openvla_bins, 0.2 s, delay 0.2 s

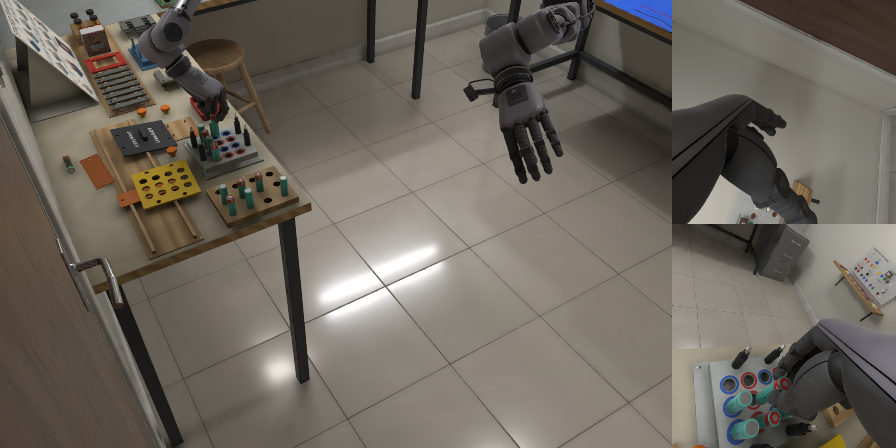R -315 -280 1573, 2 73 69, 97 16 -19, 11, tips 15 33 124, 21 59 126, 5 59 125, -12 42 56, -28 39 51. L 332 -99 1044, 40 90 17, 33 -32 89, 96, tips 15 12 123, 26 -105 124, 5 -106 125, -16 -106 122, -40 -102 103. Base. Camera 1778, -2 -73 -69

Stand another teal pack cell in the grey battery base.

129 135 134 128 130 126 0 128 128 128 128 128 128 128 128 128 128 128 128 128 128 128 128 128 128 128 128 128 255 128 128 128 128 128 128 128 128 128 128 128 128 128 128 128 128 128 128
